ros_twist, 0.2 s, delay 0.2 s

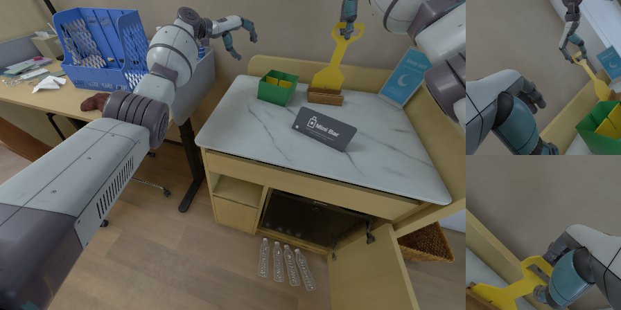R 1064 -399 1151, 2 -26 -97, 99 -16 6, 24, tips 21 36 153, 30 80 155, 6 80 155. L 1076 -6 1088, 32 -56 -76, -38 66 -65, 70, tips 21 -12 153, 30 -103 154, 6 -103 155. Base. Head 3 49. Camera 226 4 1348, 66 3 -75, 5 -100 0

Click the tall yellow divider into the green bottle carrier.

right_twist: {linear: {x: -0.004, y: 0.004, z: -0.009}, angular: {x: 0.00, y: 0.00, z: 0.00}}
right_gripper: {position: 0.025}
right_thumb: {thumb_x: 0.000, thumb_y: 0.000, thumb_z: 0.000}
right_index: {index_x: 0.000, index_y: 0.000, index_z: 0.000}
right_middle: {middle_x: 0.000, middle_y: 0.000, middle_z: 0.000}
left_twist: {linear: {x: 0.000, y: 0.000, z: 0.000}, angular: {x: 0.00, y: 0.00, z: 0.00}}
left_gripper: {position: 0.070}
left_thumb: {thumb_x: 0.000, thumb_y: 0.000, thumb_z: 0.000}
left_index: {index_x: 0.000, index_y: 0.000, index_z: 0.000}
left_middle: {middle_x: 0.000, middle_y: 0.000, middle_z: 0.000}
cmd_vel: {linear: {x: 0.000, y: 0.000}, angular: {z: 0.00}}
head: {pan: 0.00, tilt: 0.00}
